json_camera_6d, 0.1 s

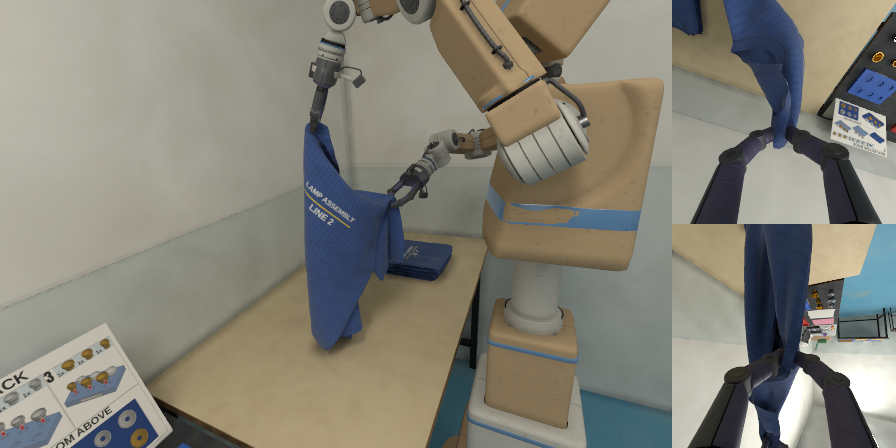R 160 -61 991, -66 66 -35, 61 20 -77, 0, tips 0 -4 147, 0 12 147. L -51 -231 814, -25 84 48, -13 46 -88, 1, tips 0 7 146, 0 -11 147. Base. Camera 692, -9 -95 -31
{"right": {"position": [0.160, -0.061, 0.991], "rotation": [0.443, 0.720, 0.533, 0.606, 0.198, -0.771], "gripper": 0.000, "thumb": [0.000, -0.004, 0.147], "index": [0.000, 0.012, 0.147]}, "left": {"position": [-0.051, -0.231, 0.814], "rotation": [0.959, 0.284, 0.011, -0.127, 0.462, -0.878], "gripper": 0.001, "thumb": [0.000, 0.007, 0.146], "index": [0.000, -0.011, 0.147]}, "base": [0.000, 0.000, 0.000]}

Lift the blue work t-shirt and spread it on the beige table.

{"right": {"position": [0.159, -0.088, 0.986], "rotation": [0.474, 0.699, 0.536, 0.592, 0.198, -0.781], "gripper": 0.000, "thumb": [0.000, 0.023, 0.130], "index": [0.000, -0.025, 0.125]}, "left": {"position": [-0.074, -0.229, 0.812], "rotation": [0.950, 0.307, 0.053, -0.106, 0.478, -0.872], "gripper": 0.000, "thumb": [0.000, -0.018, 0.132], "index": [0.000, 0.025, 0.125]}, "base": [0.000, 0.000, 0.000]}
